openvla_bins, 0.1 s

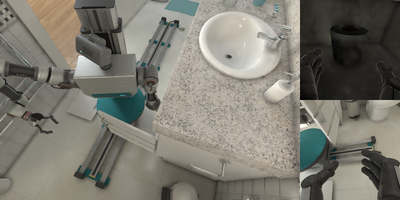R -669 185 1079, 74 51 44, -38 85 -36, 51, tips 0 -35 145, 23 33 147, 0 34 147, -23 33 147. L 480 360 1265, 82 57 -2, -52 74 -42, 123, tips 0 71 145, 23 -70 146, 0 -70 146, -23 -70 146. Base. Camera 1323, 0 -49 -87

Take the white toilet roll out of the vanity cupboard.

128 128 128 128 128 128 104 128 128 128 128 128 128 128 128 128 128 128 128 137 132 126 128 127 126 248 128 128 128 128 128 128 128 128 128 128 128 128 128 128 128
